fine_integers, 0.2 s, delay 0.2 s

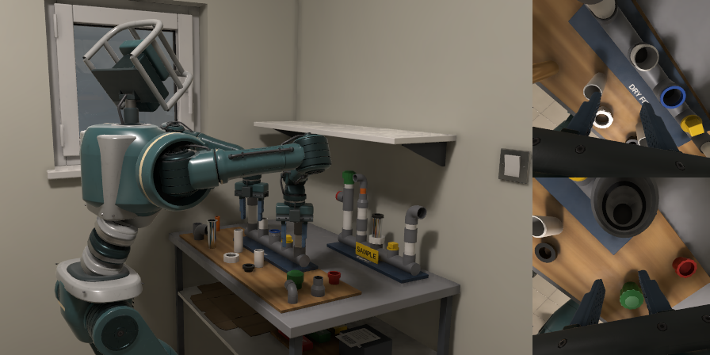R 479 -127 121, 0 1 -100, 78 -62 0, 47. L 516 150 141, 1 0 -100, 49 -87 0, 55. Base. Camera -467 -1249 568, 59 79 -17, 80 -60 1
47860,-12650,12063,-28267,-13629,-90,4727,51573,15030,14134,30361,7943,76,5478,0,0,0

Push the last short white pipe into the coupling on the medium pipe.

45971,-2478,11554,-28270,-13637,-57,4727,45715,24833,14147,29403,11165,-103,5478,-2,-7,-1
